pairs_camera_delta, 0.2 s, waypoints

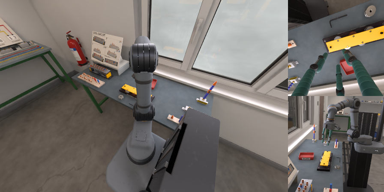R 20 -83 762, 11 59 80, -99 1 13, 60. Base. Head -59 49. Camera 670, 0 -66 -75

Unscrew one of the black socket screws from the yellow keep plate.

position x=+4 y=+8 z=+3 rotation rx=+1.5 ry=+13.2 rz=+19.0 grip=-36
